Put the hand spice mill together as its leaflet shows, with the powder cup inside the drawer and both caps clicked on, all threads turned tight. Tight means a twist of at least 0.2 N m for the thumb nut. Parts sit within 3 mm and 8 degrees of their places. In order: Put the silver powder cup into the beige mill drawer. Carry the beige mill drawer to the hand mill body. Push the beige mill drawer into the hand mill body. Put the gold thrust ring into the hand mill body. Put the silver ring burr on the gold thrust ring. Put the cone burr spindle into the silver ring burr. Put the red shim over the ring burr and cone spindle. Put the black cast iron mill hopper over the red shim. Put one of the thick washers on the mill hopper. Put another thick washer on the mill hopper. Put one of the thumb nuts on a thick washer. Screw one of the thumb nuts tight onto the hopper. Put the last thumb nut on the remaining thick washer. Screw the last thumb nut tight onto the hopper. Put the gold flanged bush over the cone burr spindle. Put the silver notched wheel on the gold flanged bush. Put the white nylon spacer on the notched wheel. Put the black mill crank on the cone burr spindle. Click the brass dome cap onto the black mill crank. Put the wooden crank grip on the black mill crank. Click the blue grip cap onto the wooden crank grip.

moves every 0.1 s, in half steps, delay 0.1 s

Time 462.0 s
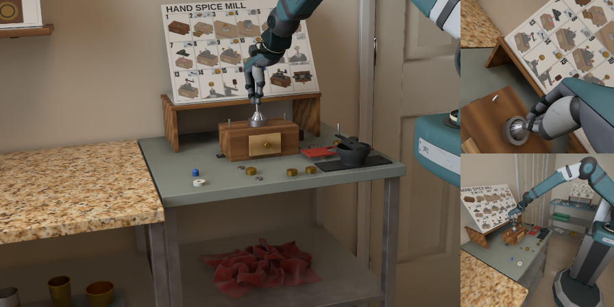C516 R515572621500600502450499587000t516539624i521550625m505555626e570478528

R499500498
R499500498
R500502497
hold
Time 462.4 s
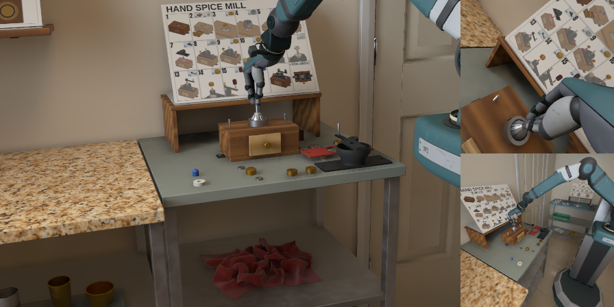C516 R515573621501600502450499587000t516539624i521550625m505555626e570478529

R503500500
R502500503
R500502503
R498502501
